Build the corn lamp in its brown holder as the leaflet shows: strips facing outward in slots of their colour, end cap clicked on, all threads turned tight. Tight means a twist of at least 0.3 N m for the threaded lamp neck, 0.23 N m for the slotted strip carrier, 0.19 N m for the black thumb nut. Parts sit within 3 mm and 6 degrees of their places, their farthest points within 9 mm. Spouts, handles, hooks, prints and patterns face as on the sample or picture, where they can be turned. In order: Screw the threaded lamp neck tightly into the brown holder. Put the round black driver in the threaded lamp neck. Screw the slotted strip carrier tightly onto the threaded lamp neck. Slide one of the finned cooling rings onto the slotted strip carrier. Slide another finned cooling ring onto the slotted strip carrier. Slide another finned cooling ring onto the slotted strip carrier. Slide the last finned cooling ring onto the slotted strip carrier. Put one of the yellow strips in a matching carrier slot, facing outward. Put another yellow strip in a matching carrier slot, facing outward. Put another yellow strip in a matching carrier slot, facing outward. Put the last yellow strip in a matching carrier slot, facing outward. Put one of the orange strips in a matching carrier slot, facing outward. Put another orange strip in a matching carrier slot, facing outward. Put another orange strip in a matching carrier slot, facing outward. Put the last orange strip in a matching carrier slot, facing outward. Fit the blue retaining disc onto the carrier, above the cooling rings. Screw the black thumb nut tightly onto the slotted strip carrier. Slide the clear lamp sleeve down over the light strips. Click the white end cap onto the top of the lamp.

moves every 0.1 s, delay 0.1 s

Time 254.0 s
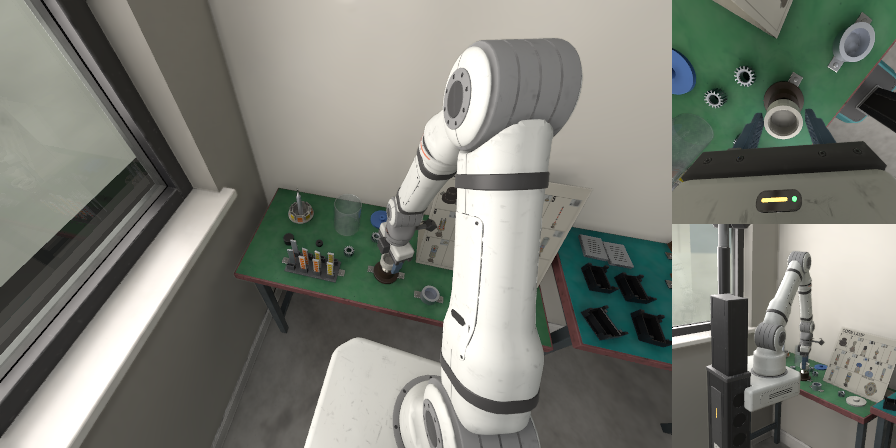C553 R542684354501600500542500409060e544539319

R500500500500441500500
R500499500499441500500
R500499500499441500500
R500500500500440499500
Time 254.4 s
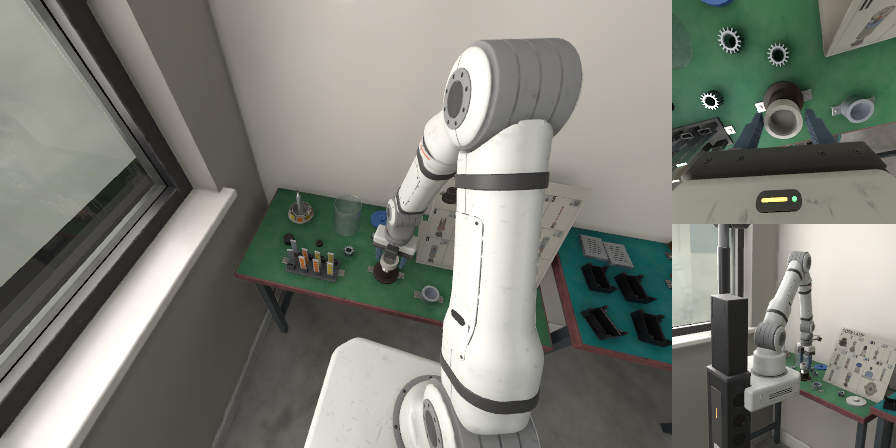C553 R542684354501600500595499470060e544539319

R500500500500440499500
R500500499500441499500
R500500500499441500500
R500500500499441500500
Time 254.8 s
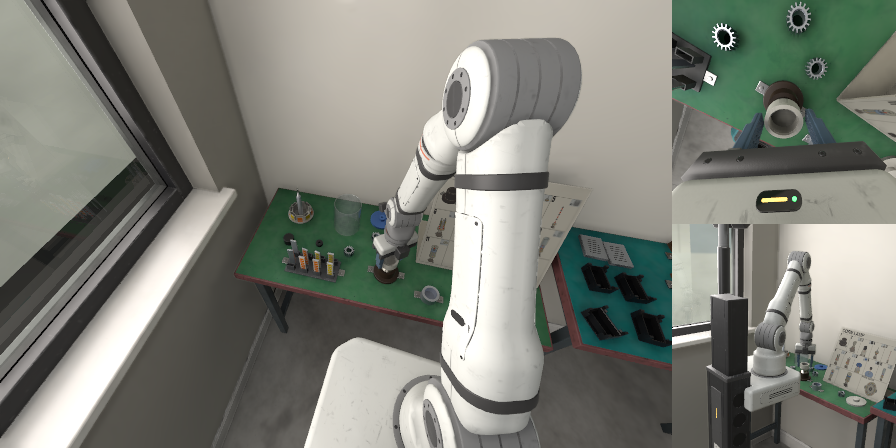C553 R542684354501600501586499550060e544539319

R500500500499441500500
R500500500500441500500
R500500500500441500500
R500500500500441499500
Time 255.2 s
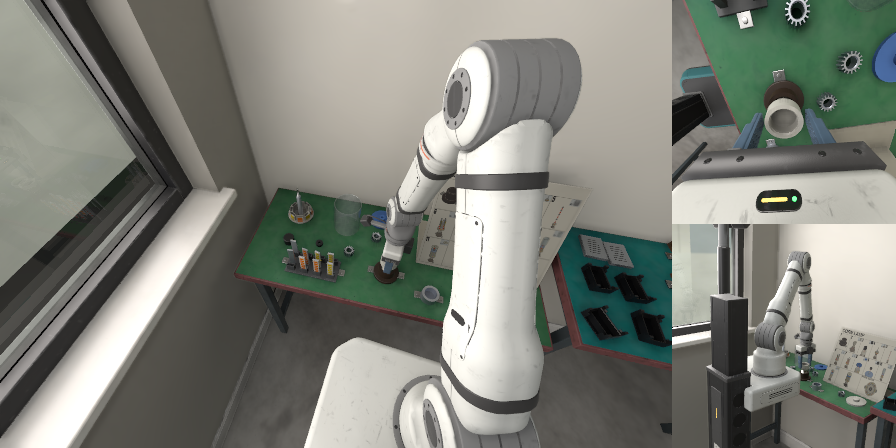C553 R542684354500600500521500598060e544539319

R500500500500441499500
R500499500500441500500
R500499500500441500500
R500500499500441500500
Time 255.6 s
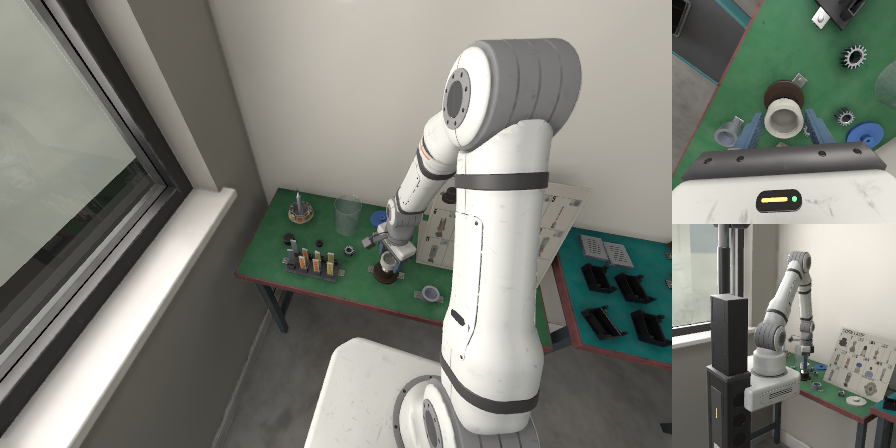C553 R542684354500600500442500582060e544539319

R500500499500440499500
R500500500499447499500
R500500500500468500500
R500500500500489500500
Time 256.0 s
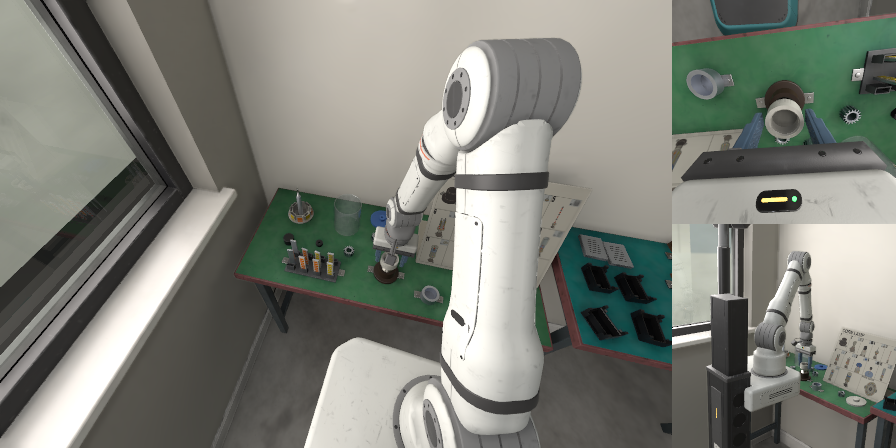C553 R542684354501600500402501518060e544539319

hold
R500499500500500500487
hold
R500500500
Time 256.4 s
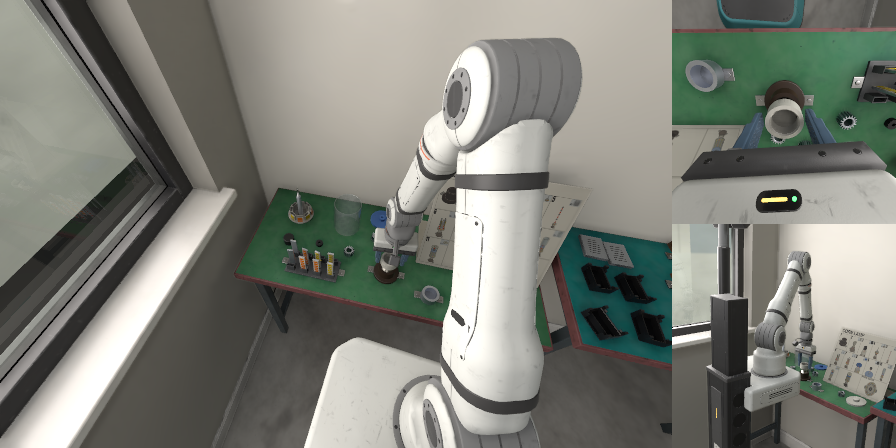C553 R542684354501600500401501515057e544539319

hold
R501500500500507500494
R500500500500528500500
R500501500500548500500
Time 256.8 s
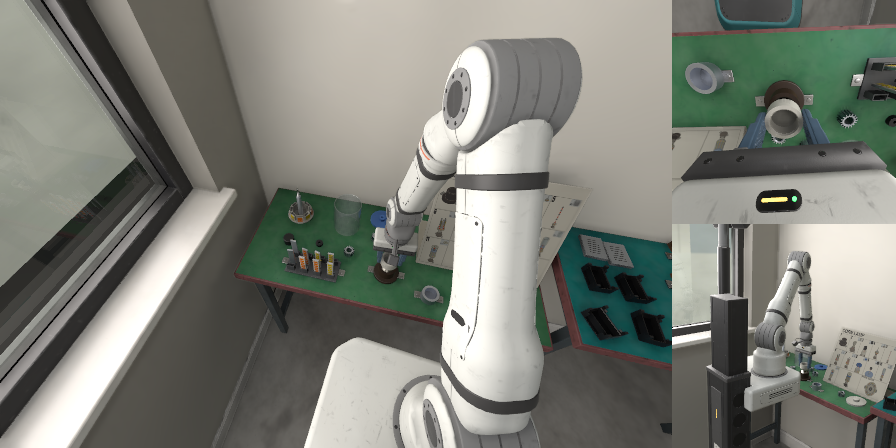C553 R542684354501600500402501521050e544539319

R501501500500558500500
R501501500501560501500
R501501500501560500500
R501501500501560501500
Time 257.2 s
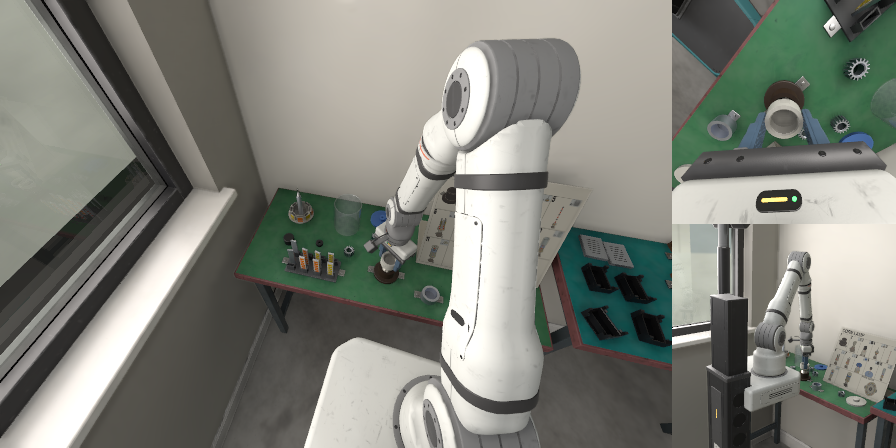C553 R542684354501600500447501585050e544539319

R501501500501560500500
R501501500501560500500
R501501500502559500500
R501501500502559500500
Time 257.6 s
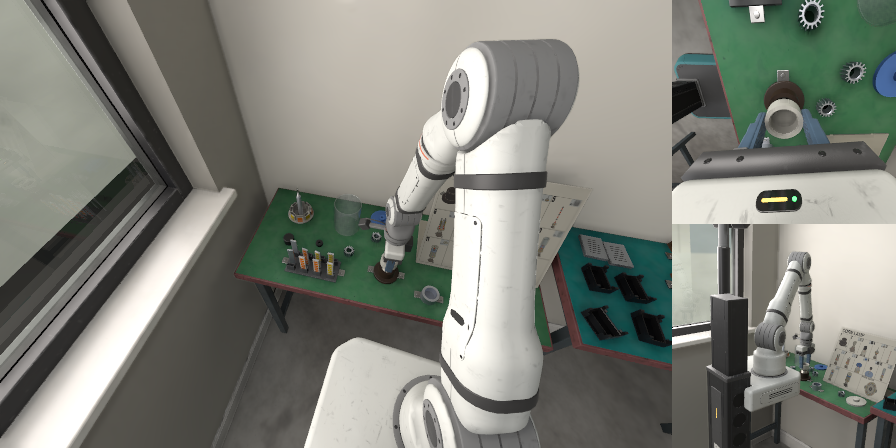C553 R542684354501600499528501596050e544539319

R501501500502560500500
R501501499502560500500
R501501499502560499500
R501501499501559499500
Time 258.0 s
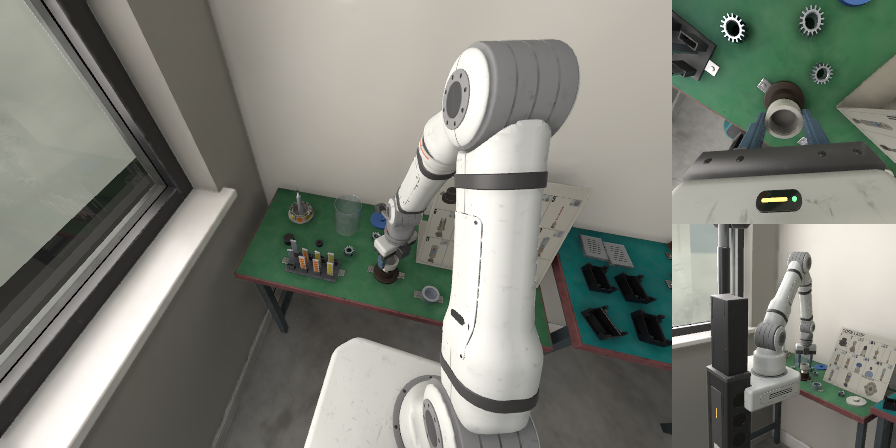C553 R542684354500600499590500544050e544539319

R501501499501559499500
R501501499501560499500
R501501499501560499500
R500501499501559499500
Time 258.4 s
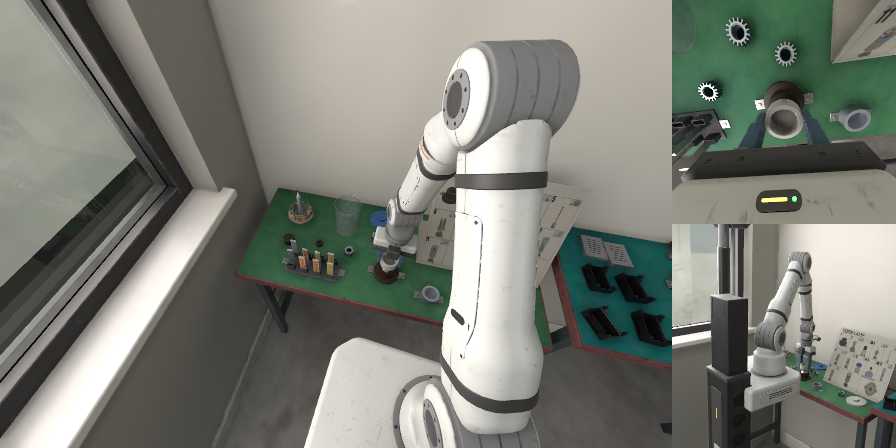C553 R542684354500600500593500462050e544539319

R500501499500559499500
R500501499500560500500
R500501499500560500500
R500501499500560500500
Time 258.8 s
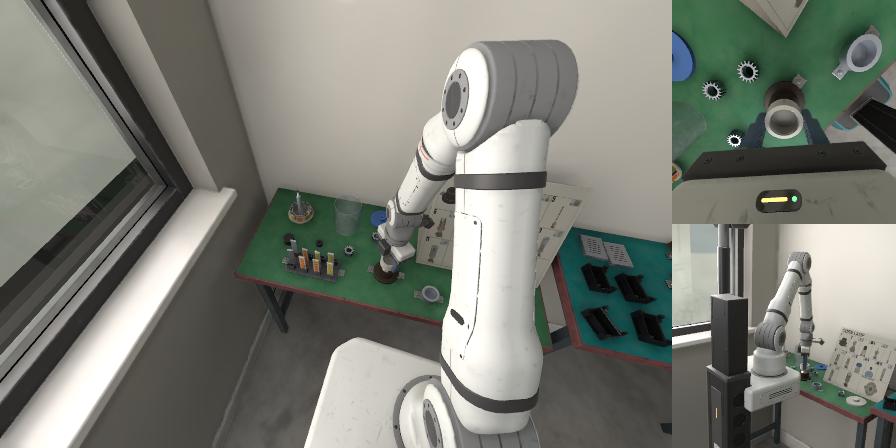C553 R542685354501600500534500406050e544539319

R500501499500560500500
R500501500501560500500
R500501500501559500500
R500501500501552500500
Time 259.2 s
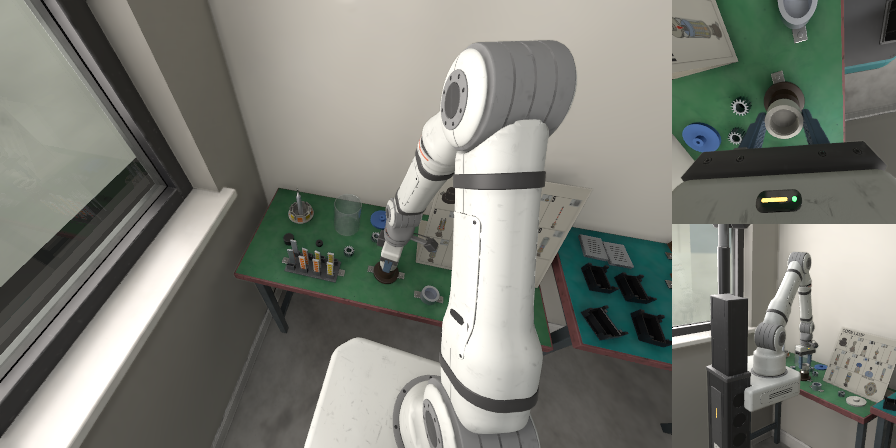C553 R542685354501600500453500411050e544540320

R500500500501532500500
hold
R500500500501502500500
hold
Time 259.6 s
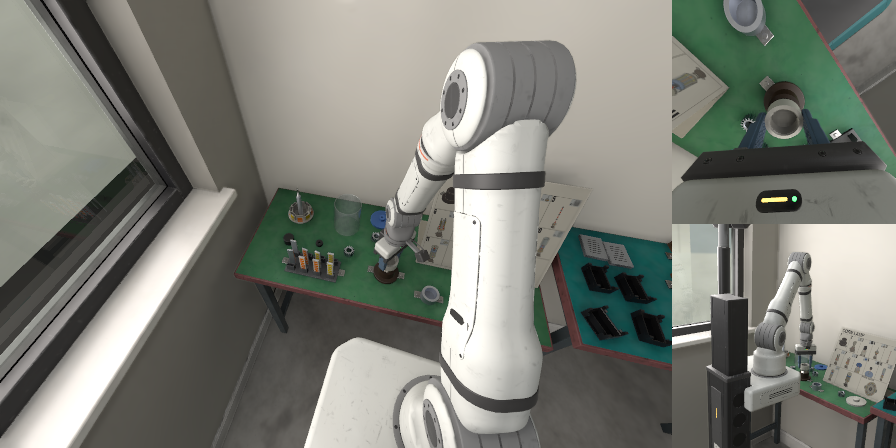C553 R542685354501600499424500436050e544540320

hold
R500500500501523500500
R500500500501543500500
R500500500501536500500
hold
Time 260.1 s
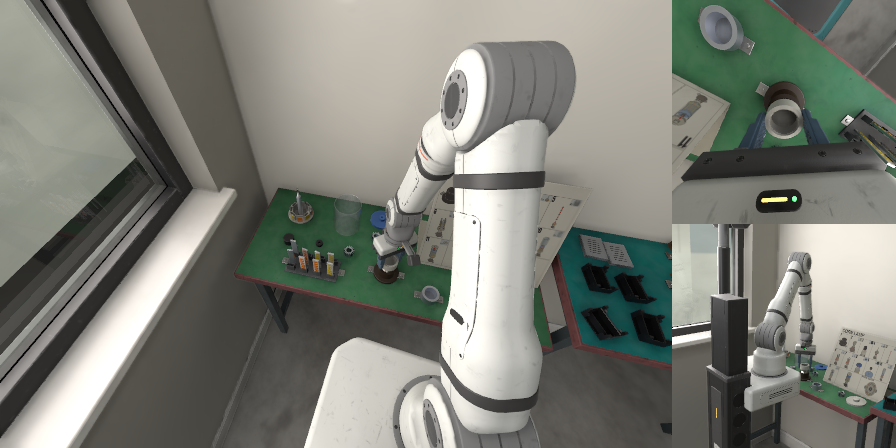C553 R542685354501600499406500467050e544540320

hold
hold
R500500500501500500510
hold
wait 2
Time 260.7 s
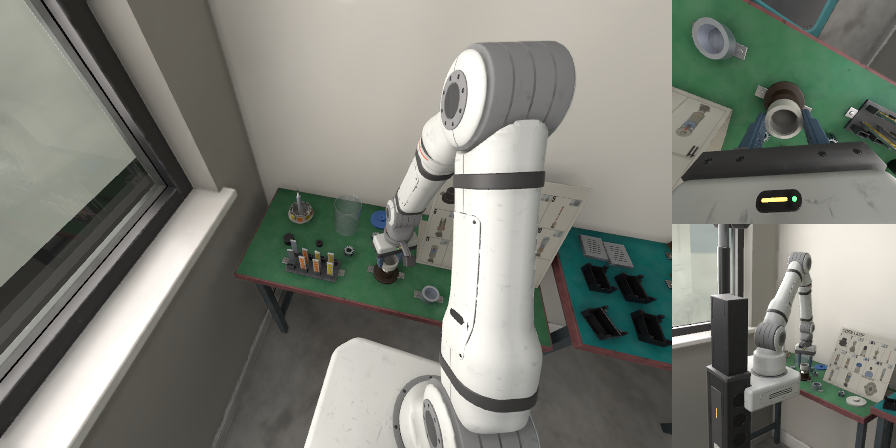C553 R542685354501600499404500472051e544540320

hold
hold
R500500500500488500500
R500500500500467500500
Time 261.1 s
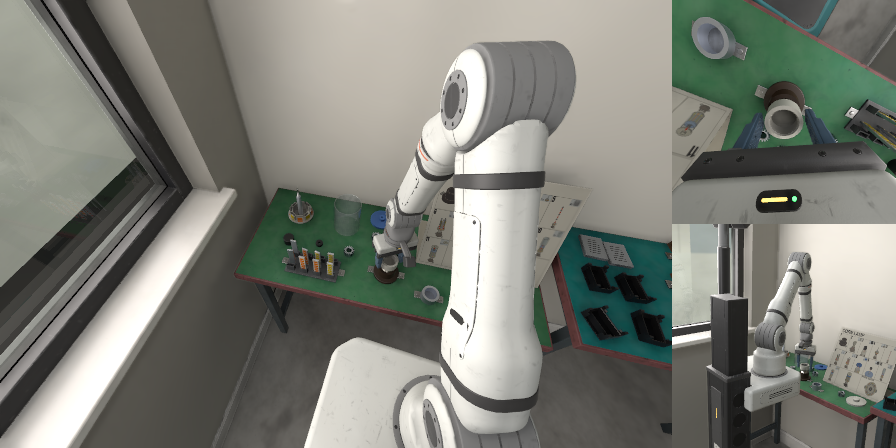C553 R542685354501600500404501472060e544540320

R500500500500451500500
R500500500500445500500
R500500500500444499500
R500500500500444499500
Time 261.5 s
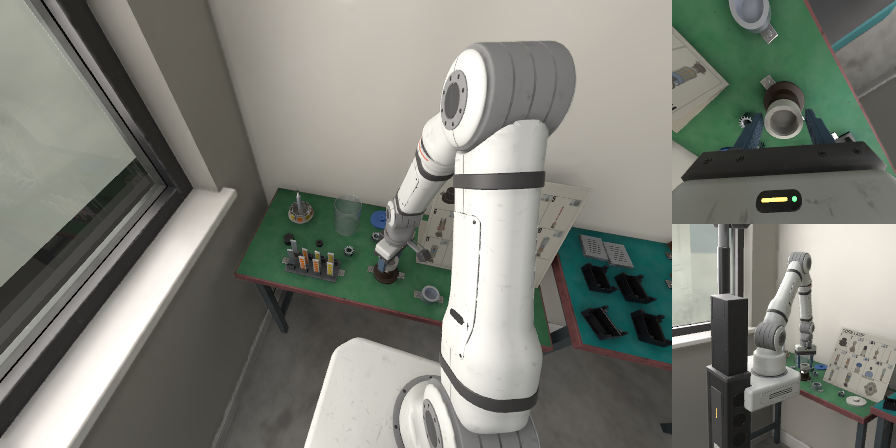C553 R542685354501600500435500424060e544540320

R500500500499444500500
R500499500499444500500
R501499500500444500500
R500500500500443500500
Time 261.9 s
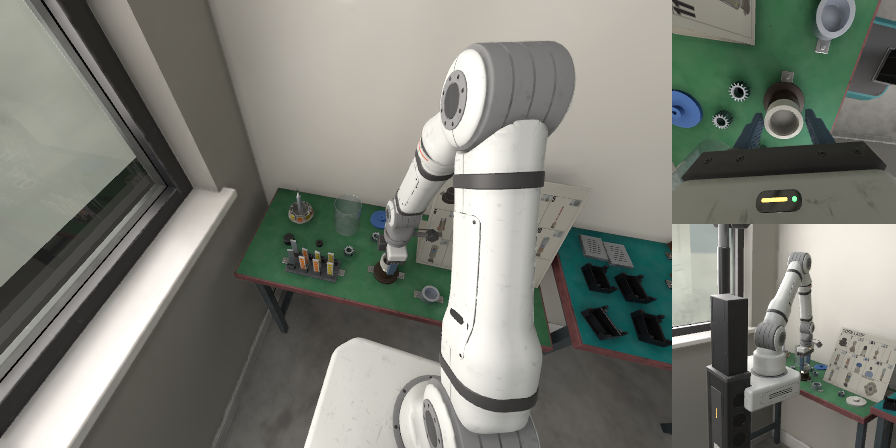C553 R542685354501600500508500400060e544540320

R500500500500444500500
R500500500499444499500
R500500500500444499500
R500500500500443500500
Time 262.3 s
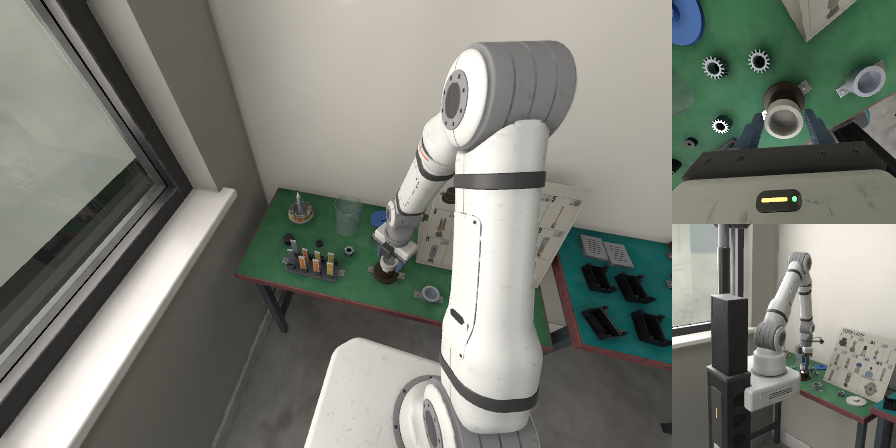C553 R542685354501600500576500436060e544540320

R500500500499444500500
R500499500499444499500
R500500500500444499500
R500500499500444500500
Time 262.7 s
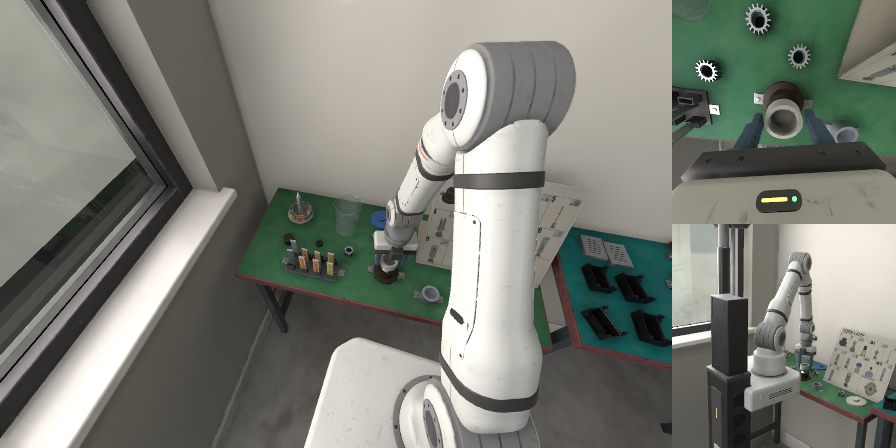C553 R542685354501600500600499509060e544540320

R500500499499444500500
R500499500499444500500
R500500501500443499500
R500500500500444500500
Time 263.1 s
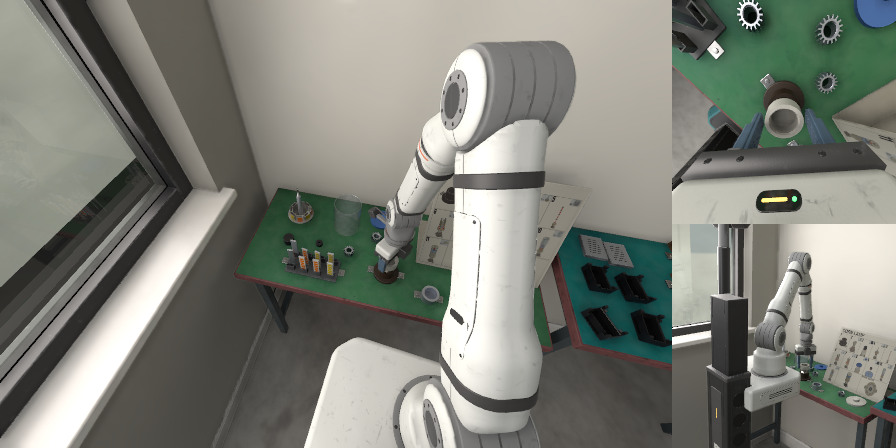C553 R542685354501600500564500577060e544540320

R500500499500444500500
R500499500500444500500
R500500500500443499500
R500500500500444499500
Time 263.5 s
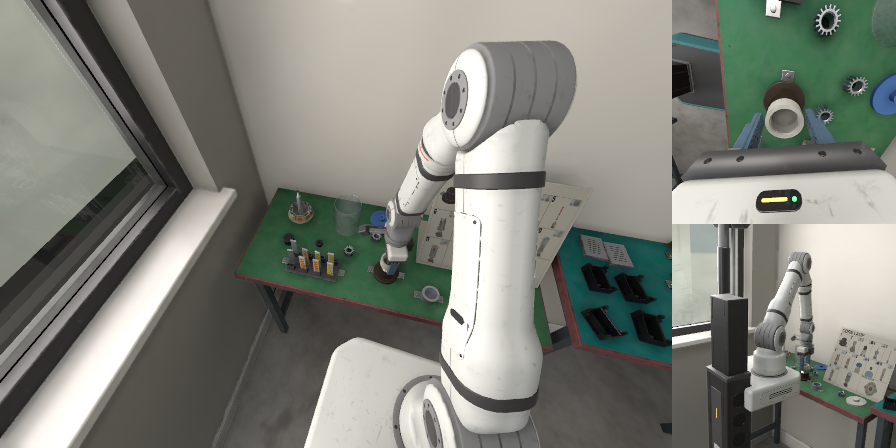C553 R542685354500600500490500599060e544540320

R500500500500444500500
R500499500499444500500
R500500500500456500500
R500500500500476500500
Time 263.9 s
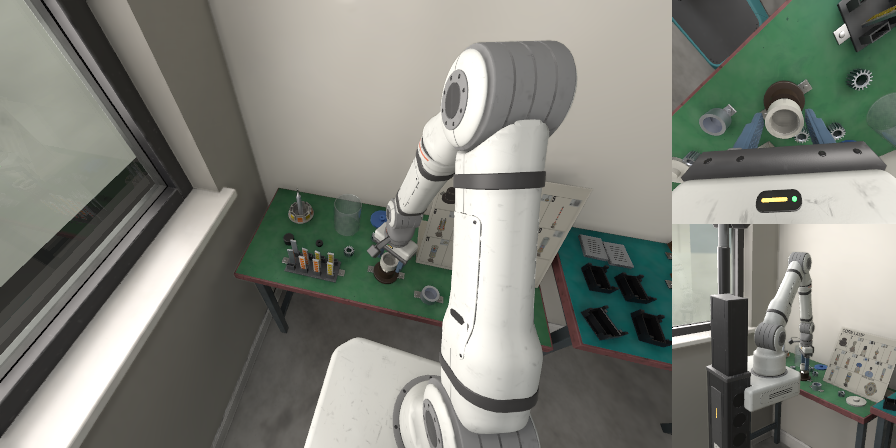C553 R542685354501600500422500563060e544540320

hold
hold
R500500500500501500487
hold
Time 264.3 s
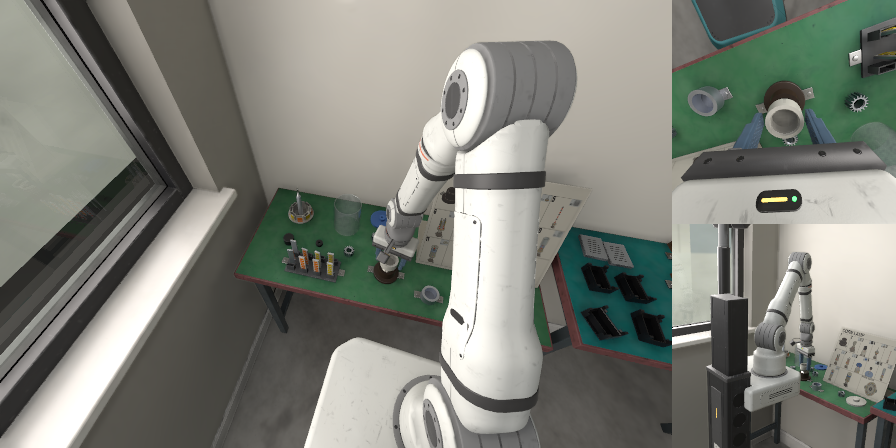C553 R542685354500600500411500545060e544540320

hold
hold
hold
R500500499500500500495
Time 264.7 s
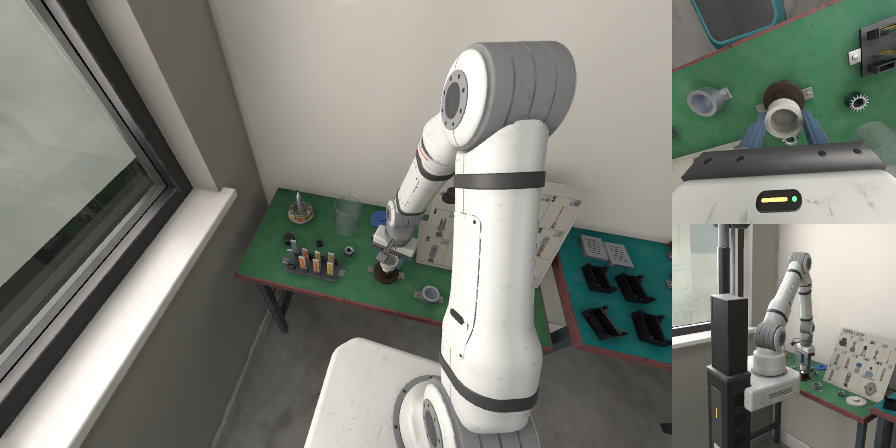C553 R542685354500600500411500546050e544540320

R500500499500512500500
R500500499500534500500
R500500499500552500500
R500500499500559500500
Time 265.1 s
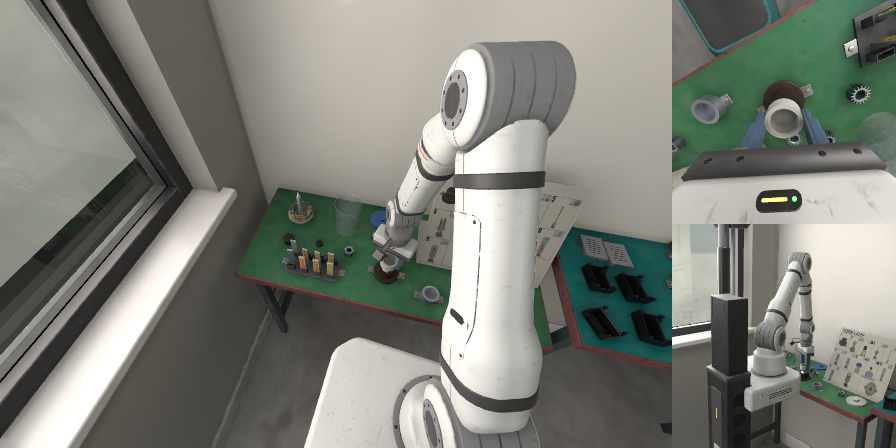C553 R542685354501600500422500562050e544540320

R500500499500559500500
R500500499501559500500
R500500500501559500500
R500500500501559500500
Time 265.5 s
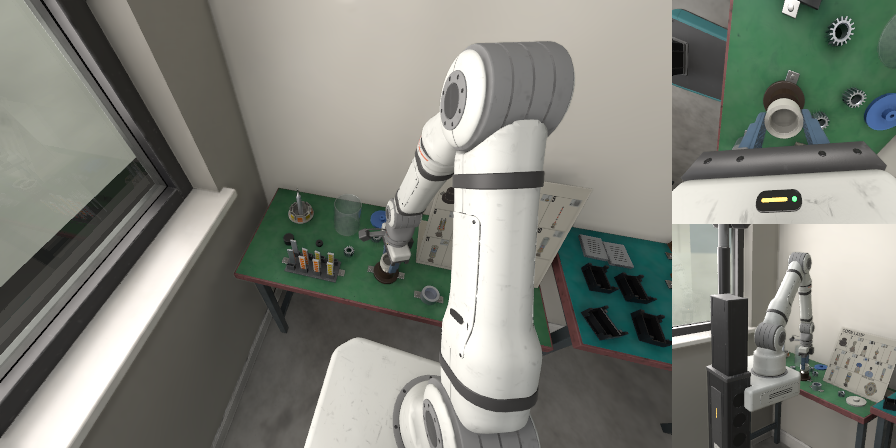C553 R542685354501600500492500600050e544540320

R500500500501559500500
R500500500501559500500
R500500500501559500500
R500500500502559500500
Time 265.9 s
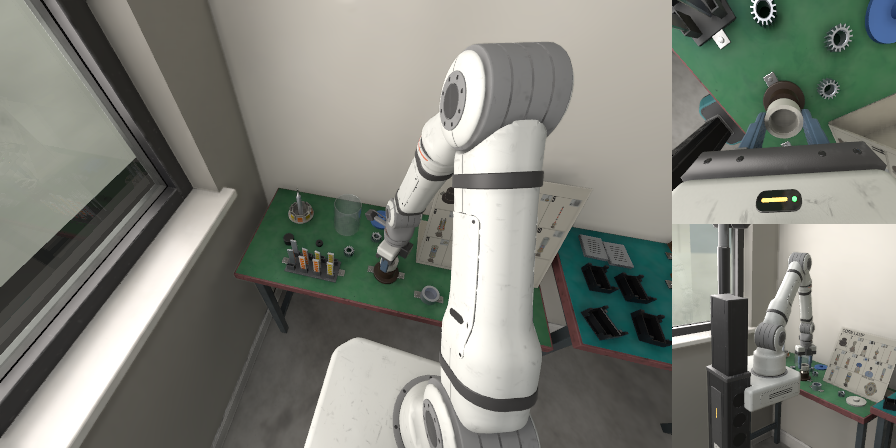C553 R542685354501600499568500573050e544540320

R500500500502560500500
R500500500501560500500
R500500500501559500500
R501500500501559500500
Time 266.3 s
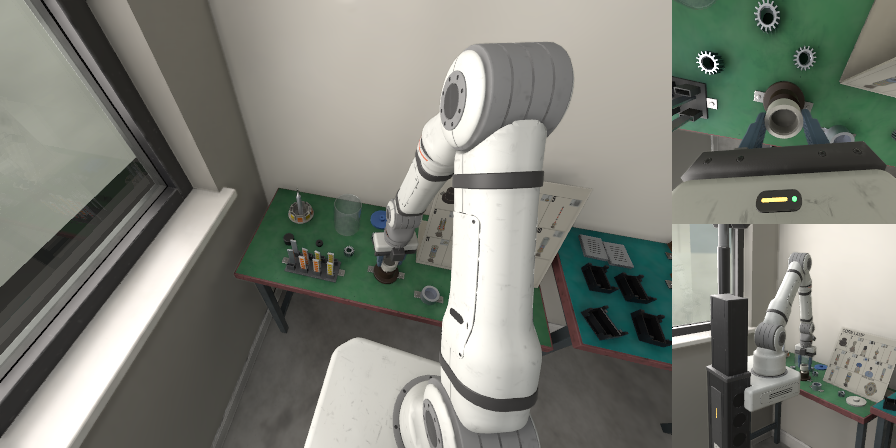C553 R542686354500600500600500498050e544540320

R501500500501559500500
R501500500501559500500
R501500500501559500500
R501500500501559500500
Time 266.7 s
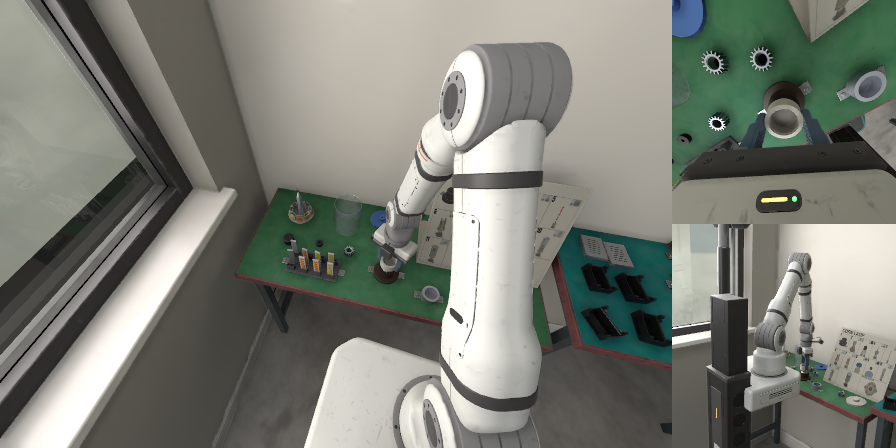C553 R542686354501600500567499425050e544540320

R501500500501559500500
R501500500501559500500
R501500500501553500500
R501500500501542500500
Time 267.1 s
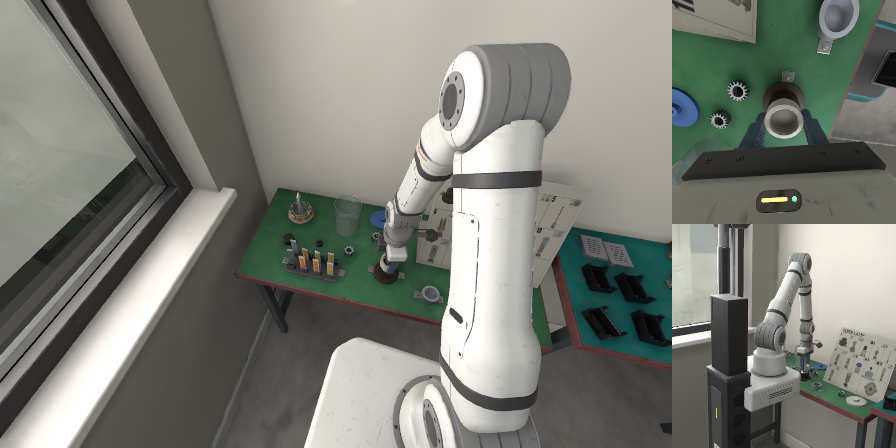C553 R542686354501600499491499400050e544541321

R501500500501534500500
R501500500501531500500
R500500500501531500500
R500500500501532500500
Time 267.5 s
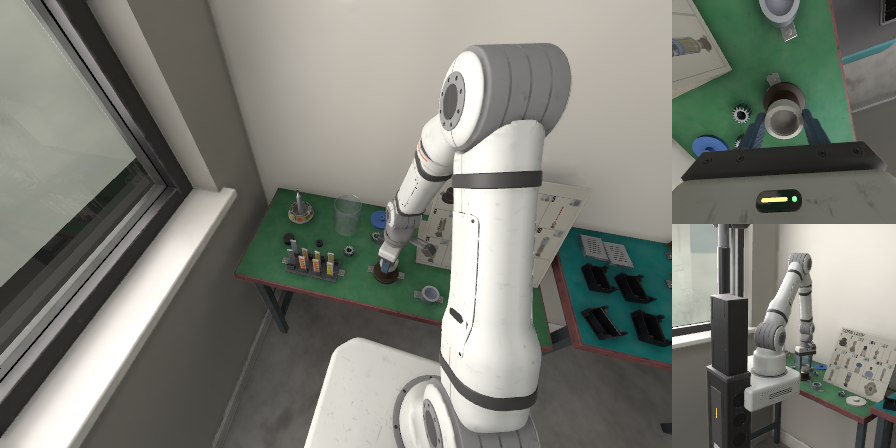C553 R542686354500600500445500417051e544541321

R500500500501526500493
hold
hold
R499500501501504500506
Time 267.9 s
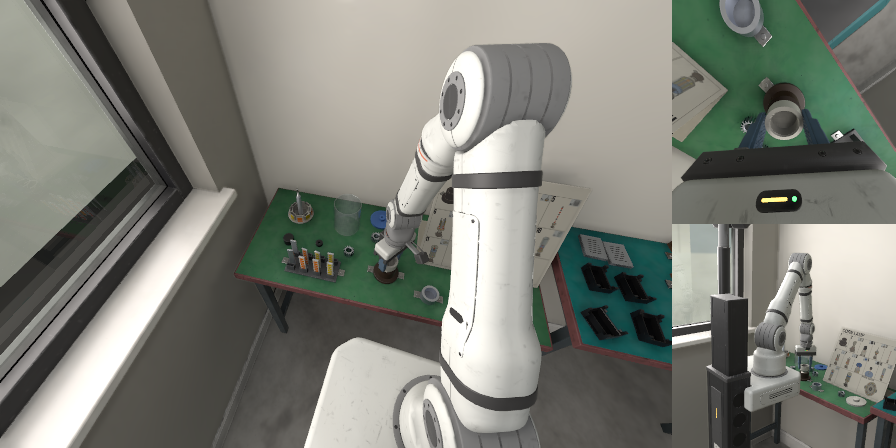C553 R542686354500600500422500437049e544541321

hold
hold
hold
hold
R500500501500502500511
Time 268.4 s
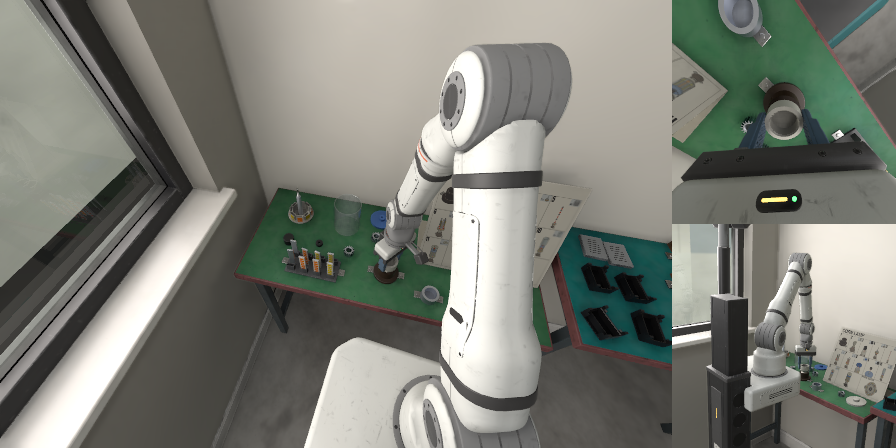C553 R542686354501600500422500438049e544541321

hold
hold
hold
hold
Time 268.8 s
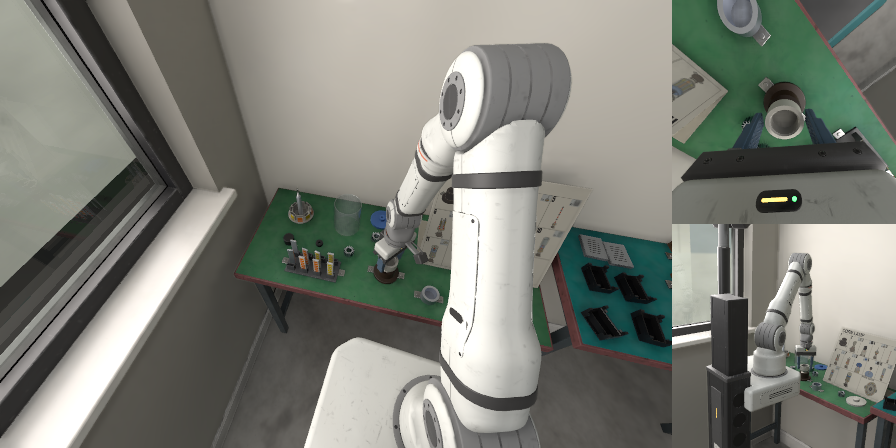C553 R542686354501600500421500439060e544541321

hold
R500489500
R498479501
R492478505501498500500
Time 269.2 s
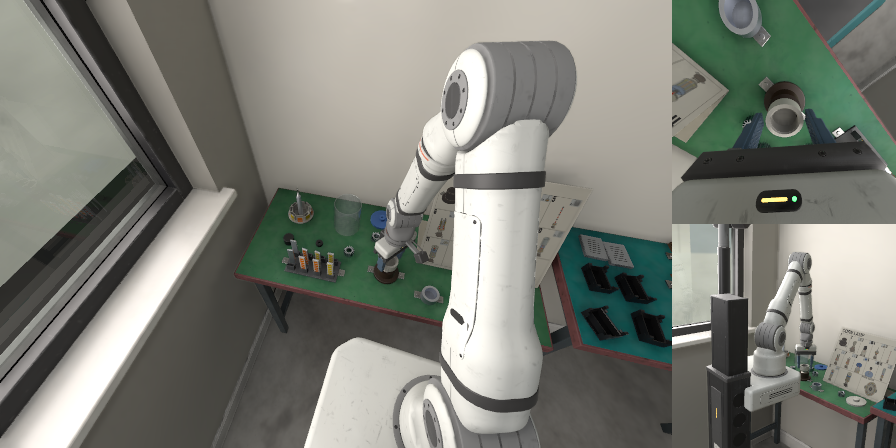C553 R542684354501600500421500439060e544540319

R483485510500495500491
R469492519500483500500
R458497525500470500500
R451501526500460500500
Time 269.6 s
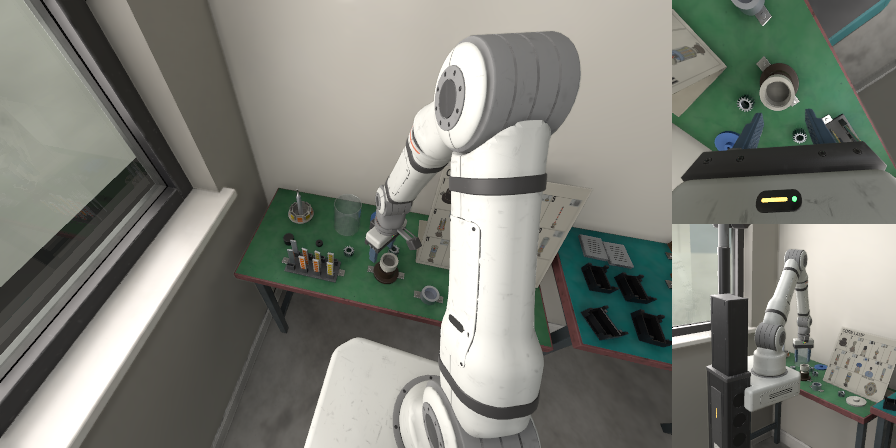C553 R533678359501600501431501427056e540537316

R449503525500456500500
R449504523500455500500
R449505521500455500500
R449506520500454500500
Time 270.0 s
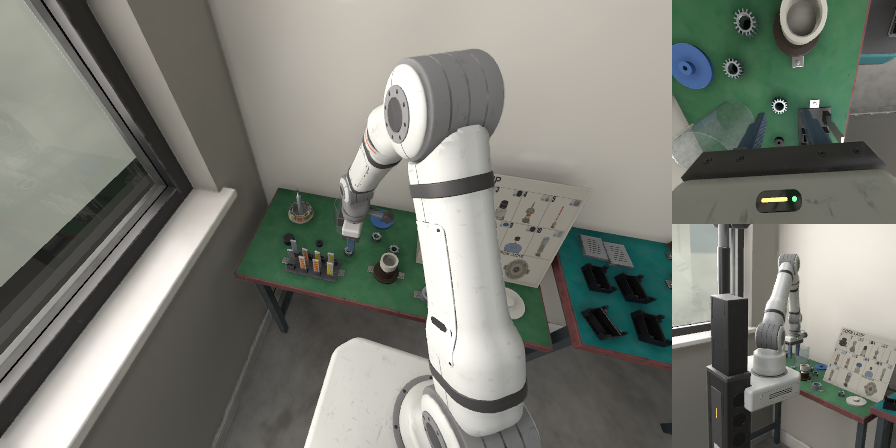C553 R513679369501600500486500401051e529542320

R448507519500454500500
R448507518500454501500
R447508516500455501500
R447509515500455500500
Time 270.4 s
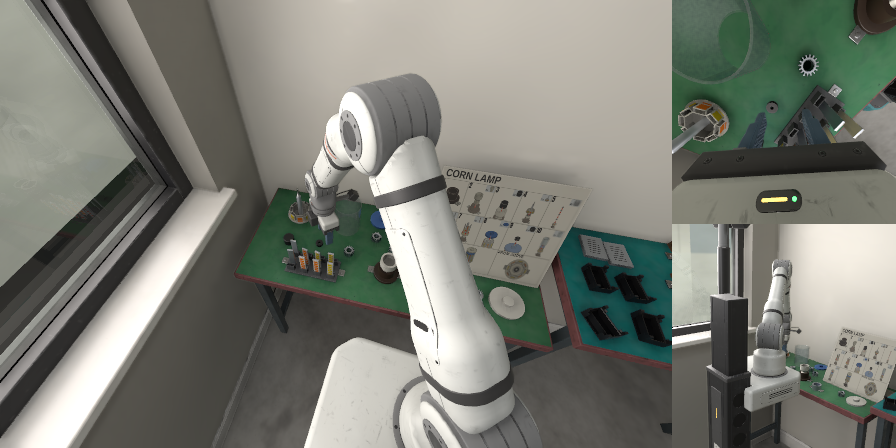C553 R492682377501600500549500413051e517550323

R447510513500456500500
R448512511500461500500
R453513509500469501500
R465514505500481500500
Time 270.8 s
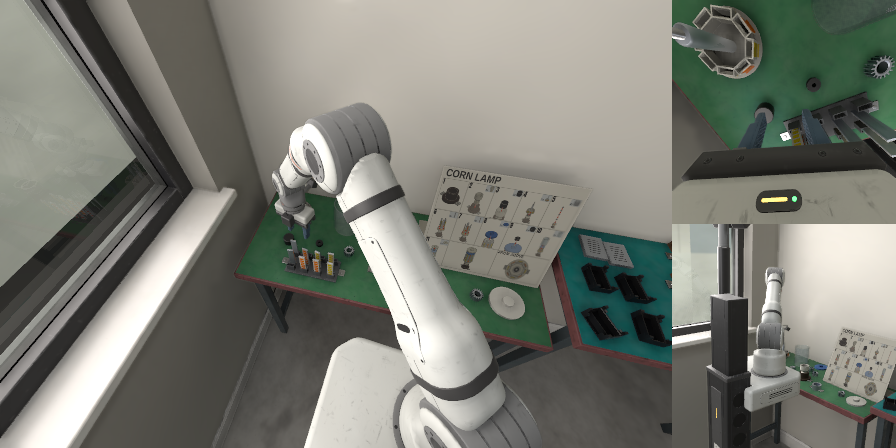C553 R470687382501600500589499454051e505560326

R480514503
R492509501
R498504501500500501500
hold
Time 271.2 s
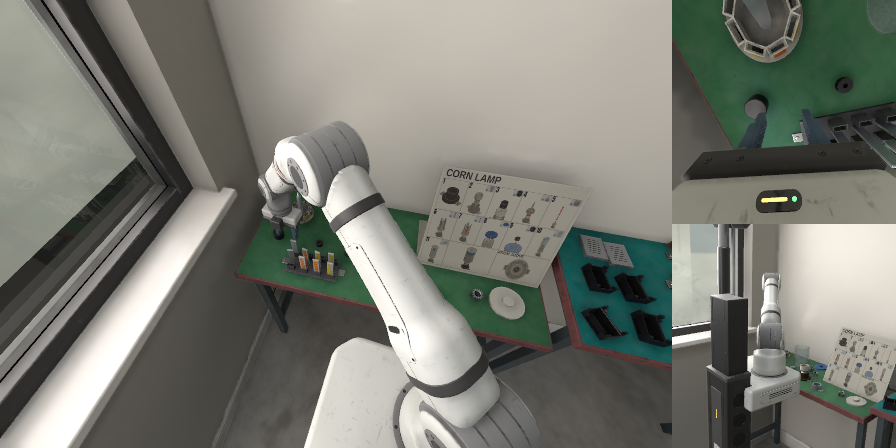C553 R463691383501600500593499464051e499568327

hold
R493497504
R485495509
R475494515
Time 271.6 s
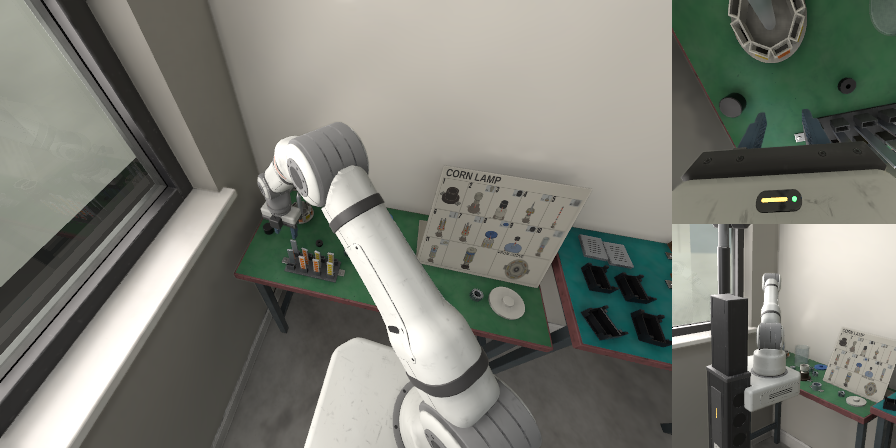C553 R461690385500600500593500464051e499568327

R472497518
R477502514
R487507508
R495506503
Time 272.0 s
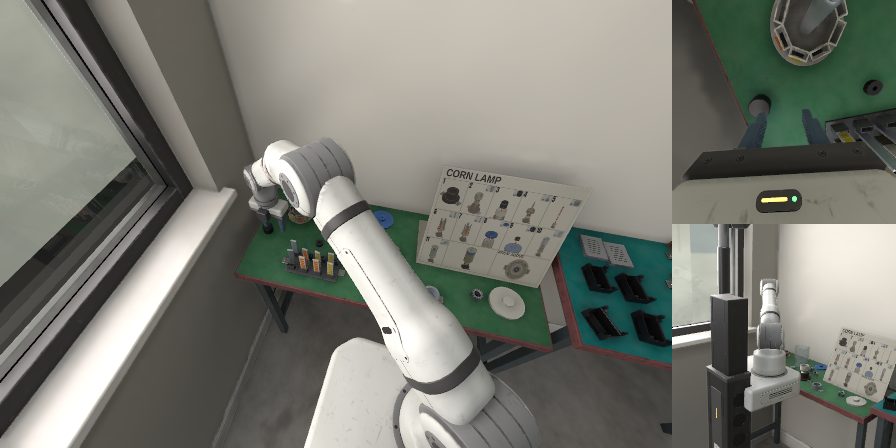C553 R452690390501600500593499464051e495576329

hold
hold
hold
hold
R501495503501491500500
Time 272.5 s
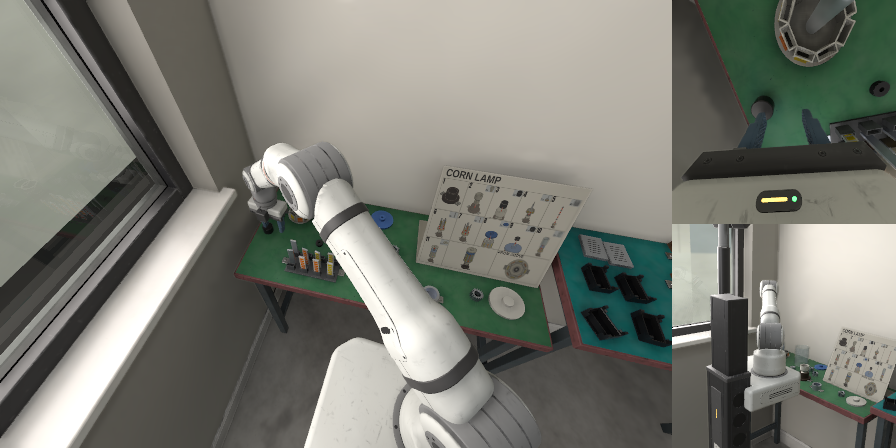C553 R451691391500600500593500464051e494578329

R501492505502481500500
R501490508504469500500
R501493509505461500500
R500493511505457500500
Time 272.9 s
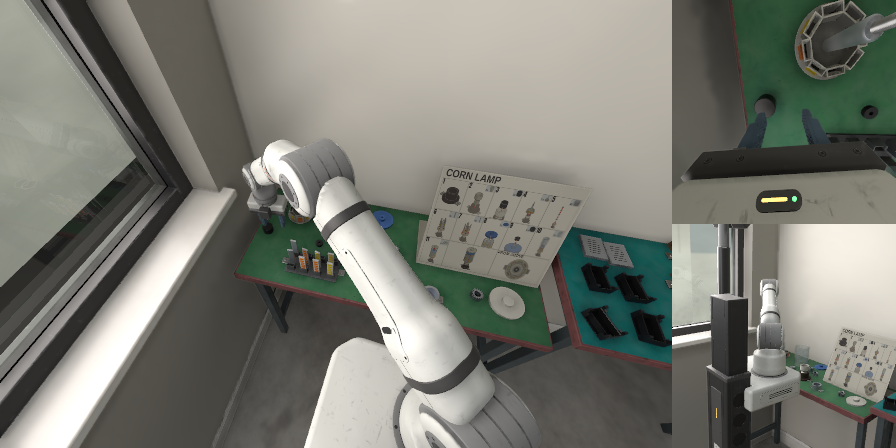C553 R451689393500600504600500495051e494576329

R499495511505456501500
R494496510505455502500
R491499507505455502500
R488501502505455503500
